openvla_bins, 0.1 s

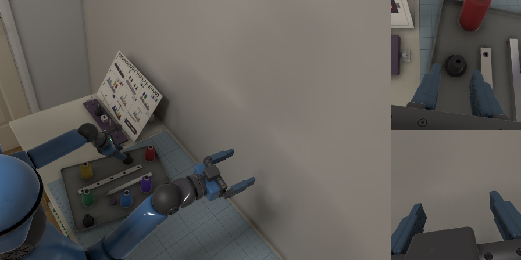R 123 105 865, 87 -32 37, 48 70 -53, 94. L -330 102 1374, 37 41 83, 43 72 -55, 42. Base. Camera 1198, 17 -66 -73

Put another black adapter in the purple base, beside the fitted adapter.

128 128 128 128 128 128 255 128 128 128 128 128 128 114 128 128 128
